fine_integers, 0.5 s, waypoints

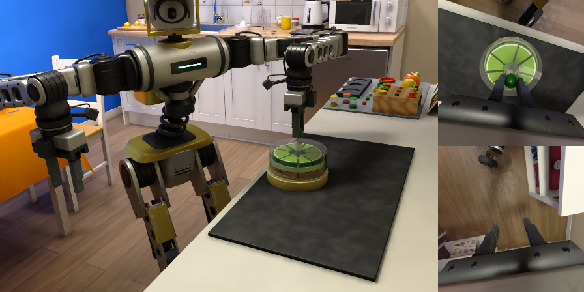R 304 -430 997, 0 0 -100, 89 46 0, 53. L 361 187 975, 0 0 -100, -49 87 0, 25. Base. Camera 1167 -610 1411, -77 51 -39, 57 82 -5
30416,-43037,99702,-16260,-26869,3,5261,36122,18700,97475,-7941,30370,-9,2464,0,0,0

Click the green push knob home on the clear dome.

30414,-43038,99700,-16263,-26865,0,5261,36123,18711,96337,-7931,30364,-1,47,0,2,-1
